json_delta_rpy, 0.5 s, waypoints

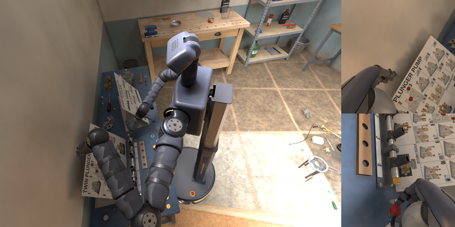R 441 25 849, 39 -11 -91, 26 96 0, 9, tips 15 30 124, 15 64 125, 7 45 63, -10 42 56, -22 42 51. L 400 360 1176, 0 0 -100, -100 0 0, 96, tips 15 12 123, 21 -106 124, 4 -106 125, -13 -107 122, -28 -104 102. Base. Camera -46 588 1860, 20 -60 -77, -96 -27 -4

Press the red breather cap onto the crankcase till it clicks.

{"right": {"position": {"x": 0.0, "y": 0.0, "z": 90.0}, "rotation": {"roll": 0.5, "pitch": 0.0, "yaw": 0.5}, "grip": 0.00, "thumb": {"thumb_x": 1.0, "thumb_y": 12.4, "thumb_z": -4.0}, "index": {"index_x": 2.0, "index_y": -13.0, "index_z": -3.9}, "middle": {"middle_x": 0.0, "middle_y": 0.1, "middle_z": -0.1}, "ring": {"ring_x": -1.0, "ring_y": 1.9, "ring_z": -0.9}, "little": {"little_x": 0.7, "little_y": -1.0, "little_z": 1.1}}, "left": {"position": {"x": -0.4, "y": -1.1, "z": 0.6}}}
